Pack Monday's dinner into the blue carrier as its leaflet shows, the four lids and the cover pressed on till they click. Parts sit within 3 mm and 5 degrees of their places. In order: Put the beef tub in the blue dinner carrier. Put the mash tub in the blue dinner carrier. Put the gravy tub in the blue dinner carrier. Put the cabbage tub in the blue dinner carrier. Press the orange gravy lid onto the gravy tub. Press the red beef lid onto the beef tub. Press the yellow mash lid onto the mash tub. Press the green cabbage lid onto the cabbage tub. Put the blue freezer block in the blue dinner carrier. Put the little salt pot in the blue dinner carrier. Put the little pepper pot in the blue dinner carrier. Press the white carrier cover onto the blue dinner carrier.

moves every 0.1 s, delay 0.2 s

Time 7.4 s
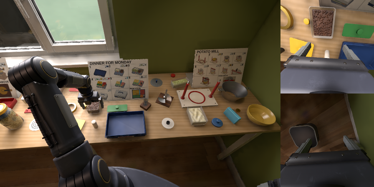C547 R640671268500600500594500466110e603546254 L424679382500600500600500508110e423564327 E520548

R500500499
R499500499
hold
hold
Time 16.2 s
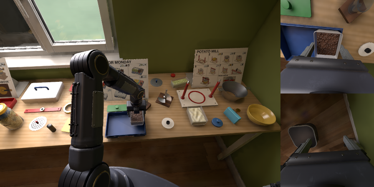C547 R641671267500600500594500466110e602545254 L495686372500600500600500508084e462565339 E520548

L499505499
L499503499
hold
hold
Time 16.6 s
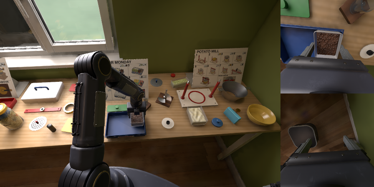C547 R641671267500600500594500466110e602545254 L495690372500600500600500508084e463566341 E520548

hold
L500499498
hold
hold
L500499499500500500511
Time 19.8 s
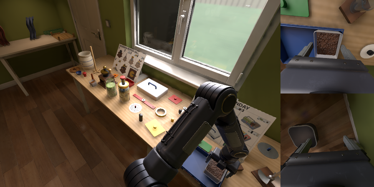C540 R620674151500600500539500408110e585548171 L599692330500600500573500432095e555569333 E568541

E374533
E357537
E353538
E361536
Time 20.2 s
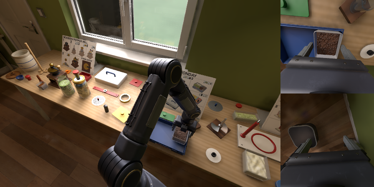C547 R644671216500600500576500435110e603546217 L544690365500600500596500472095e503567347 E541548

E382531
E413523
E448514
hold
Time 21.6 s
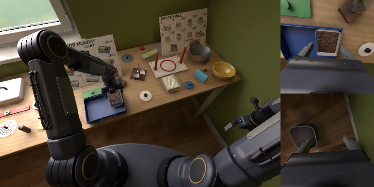C556 R622669311500600500600500495110e590543286 L457679368500600500595500532095e432558324 E505557

R465497546500494500500 L446484507500508500500
R466498544500494500500 L445488507500508500500
R466498545501494500500 L444488507500508500500
R466498544501495500500 L445489506500508500500
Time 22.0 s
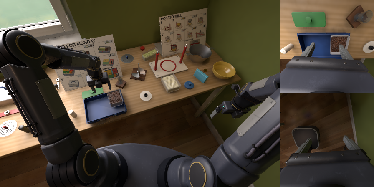C556 R608668331500600500600500503110e582544296 L437670370500600500598500522082e420556316 E505557

R466498545500495500500e478510525 L445488506500508500500
R465498546500494501500e477512526 L445488506500508500500
R466498545500494501500 L448489506500508500500
R467498545501494500500 L455490505500507500500
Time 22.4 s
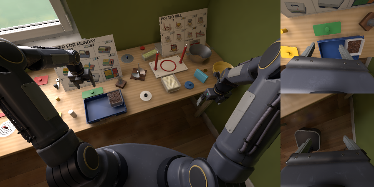C556 R593667350500600500599500511110e573548306 L413665373501600500599499510082e410558311 E505557

R467498545501494500500 L463492504500505501500
R466498545501494500500 L474494503500504501500
R466498545500494500500 L483496502
R466498545500494500500 L492497501500501500500
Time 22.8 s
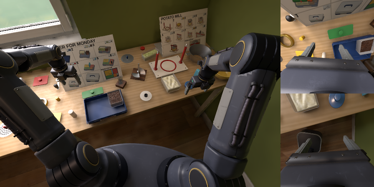C556 R579667369500600500598500520110e565555315 L395662375501600500600499501082e405562310 E505557

R468498544501495500500
R468500543501495501500
R470503540501495501500
R478513530500496500500
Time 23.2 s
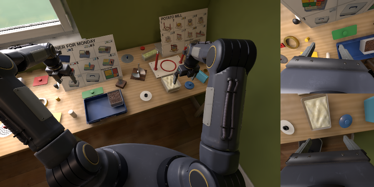C556 R564666389500600500596500528110e557566324 L392661376501600500600499499082e405562309 E505557

R486521519501497500500
R495521508
R499516502
R501508499
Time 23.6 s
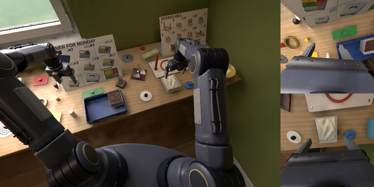C557 R555672400500600500594500533110e554578330 L392661376501600500600499500082e405562309 E505557

R501502499500500500500
hold
hold
hold
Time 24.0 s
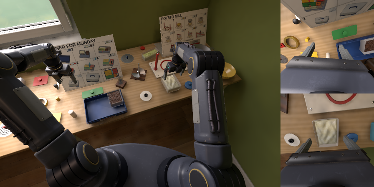C556 R555676401500600500594500533110e554579331 L392661376501600500600499500082e405562309 E505557

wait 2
R501500498 L502498498e497502499
R502500498
hold
R501499499 L502499499
hold
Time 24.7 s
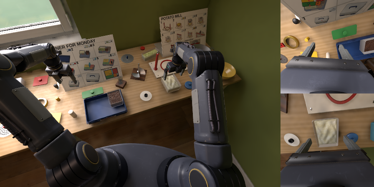C556 R555676401500600500594500533110e554579331 L392661376501600500600499500082e404562309 E505557

R500501499 L501499499
R500510498
R499519498
R499523498
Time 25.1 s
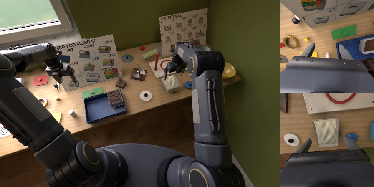C556 R555676401500600500594500533110e554580332 L392661376501600500600499500082e404562309 E505557

R500520499
R501517499
R501513499
R501507499500499500500
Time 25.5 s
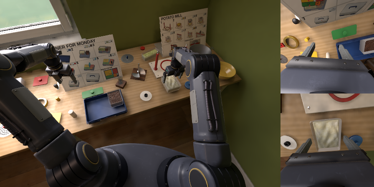C556 R555686400500600500594500533110e553586333 L392661376501600500600499500082e404562309 E505557

hold
R501499499
R501499498500500500460
R501499499500500500460
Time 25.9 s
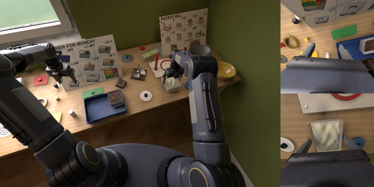C556 R555688400500600500594500534110e554587334 L392661376501600500600499500082e404562309 E505557

R500499499500500500460
hold
hold
R501499499501500500460
R501500499501500500490
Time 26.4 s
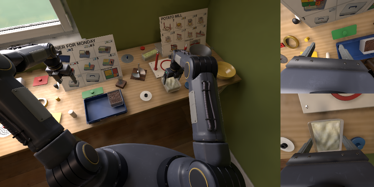C556 R555688400500600500594500534099e553587334 L392661376501600500600499500082e404562309 E505557

R501500499500500500490
R501500499500500500490
hold
hold
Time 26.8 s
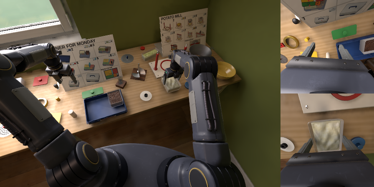C556 R555688400500600500594500534099e553587334 L392661376501600500600499500082e404562309 E505557

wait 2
R501485499
R501469499
R501453499
R503449493500498500500
R510457481500492500500e505462482
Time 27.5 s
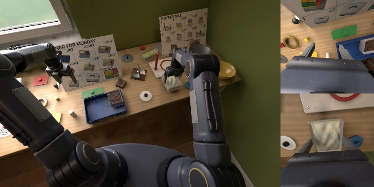C557 R555681400500600500594500534099e554580331 L392661376501600500600499500082e404562309 E505557

R517474467500486500500e510462479
R521487460500483500500e516465478
R522493457500481500500e519470478
R521497457500481500500e519475479
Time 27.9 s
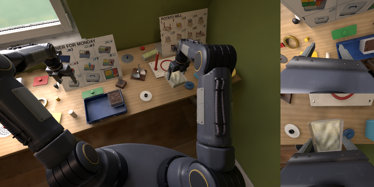C557 R560666391500600500588500547099e558564323 L392661376501600500600499500082e404562309 E505557

R521498457500482500500
R522498457499482500500
R522497458499481500500
R522498457500481500500
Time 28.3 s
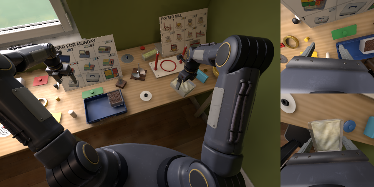C556 R569665373500600501572499569099e566553313 L392661376501600500600499500082e404562309 E505557

R521498457500482500500
R520498459500483500500
R519497461500483500500
R516497466499485500500
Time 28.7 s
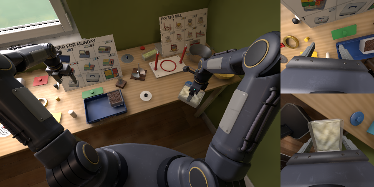C556 R577665356500600501550499586099e575546302 L392661376501600500600499500082e404563309 E505557

R513498473499488500500
R510499480500492500500
R507498486500495500500
R503498492500497500500
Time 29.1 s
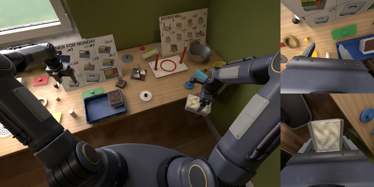C556 R584665343500600500531500595099e581543295 L392661376501600500600499500082e404563309 E505557

hold
hold
hold
hold
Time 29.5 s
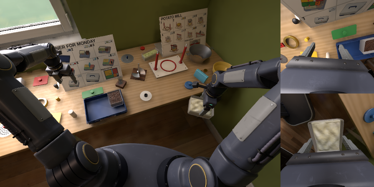C556 R585665340500600500528500596099e582543294 L392661376501600500600499500082e404563309 E505557

hold
B500505502
B501512507
B502522512
B503531516
B504539520
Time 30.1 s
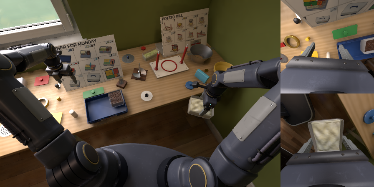C556 R585665340500600501528500596099e579543295 L392661376500600500600500500082e401563309 E505557

B505547524
B505553528
B505559531
B505564533
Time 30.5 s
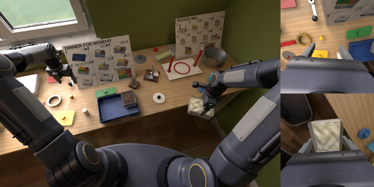C556 R585665340500600500528500596099e577543295 L392661376500600500600500500082e400563309 E505557

B505568535
R500498499 B505571537
B505571538
B505570537
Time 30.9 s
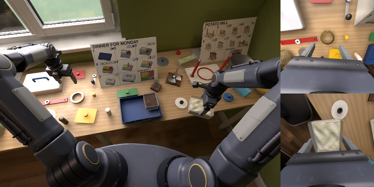C556 R585665340500600500528500596099e576543295 L392661376500600500600500500082e399562308 E505557

B505571537
B505566534
B505563533
B505560532
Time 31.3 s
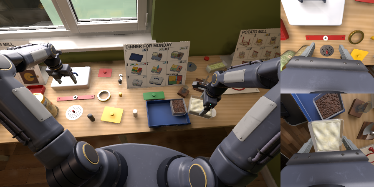C557 R586665340500600500528500596099e578543295 L393661376501600500600499500082e401563308 E505557

B505554528
B505547524
B504540521
B503531517
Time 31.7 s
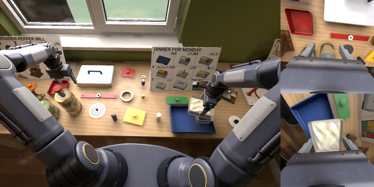C556 R585665340500600500528499596099e579543295 L393661376501600500600499500082e402562309 E505557

B502523512
B501513507
hold
hold
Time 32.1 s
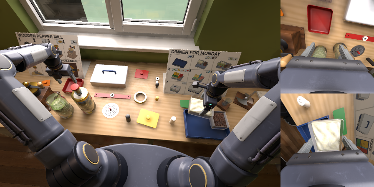C556 R586665340500600500528500596099e582543294 L393661376501600500600499500082e404562309 E505557

hold
hold
hold
hold
